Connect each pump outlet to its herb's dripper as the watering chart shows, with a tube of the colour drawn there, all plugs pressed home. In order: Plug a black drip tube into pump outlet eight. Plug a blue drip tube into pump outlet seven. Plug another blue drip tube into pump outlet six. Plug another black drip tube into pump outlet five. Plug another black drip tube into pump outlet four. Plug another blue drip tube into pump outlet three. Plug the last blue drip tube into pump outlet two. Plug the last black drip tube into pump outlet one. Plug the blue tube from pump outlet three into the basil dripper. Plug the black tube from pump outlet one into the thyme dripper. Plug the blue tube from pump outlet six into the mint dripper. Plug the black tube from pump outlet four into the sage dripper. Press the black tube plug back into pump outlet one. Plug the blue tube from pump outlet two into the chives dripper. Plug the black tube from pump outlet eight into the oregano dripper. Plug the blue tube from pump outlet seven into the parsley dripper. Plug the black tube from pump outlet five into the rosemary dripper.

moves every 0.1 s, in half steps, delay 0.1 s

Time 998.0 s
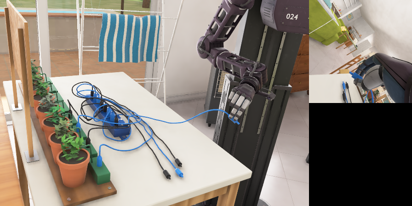C524 R570595454452578461480447418009t512529604i519550605m505551605r492536547l482535543e559564548

R494484494498472530500
R492486492498472530500t502518493i498491497m499492496
R492488492498472530500t502515495i498493498m499493497
R492486492498472530500t502512496i499494498m499494497
R490486492498472530500t501510497i499495498m500495498
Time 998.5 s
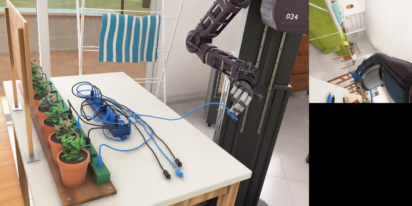C524 R567591452445564447515444418009t513529604i519550605m505551605r492536547l482535543e546559546

R490488490498472530500t501508498i499496499m500496499
R488490488498474530500t500507498m500497499
R486490488498474532500i500497499
R484492486500472532500t500505498m500498499r500500501
R484492486500472530500t500504499i500498499m500499499r500499502l500500501
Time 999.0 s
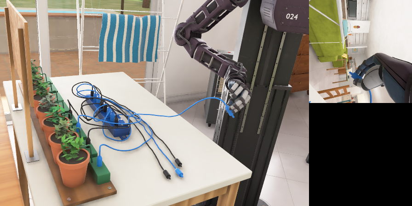C524 R564588450444549434544450425010t513529604i519551605m505551605r492536547l482535543e536554544

R482494484500472530500l500499502
R480494484500474530500t501509498i499496499m500497499
R478494482500474532500t501514495i499494498m500494497
R476496480500474532500t501515494i499492497m500493497r500501499l501501499
R474498478502472532500t501513495
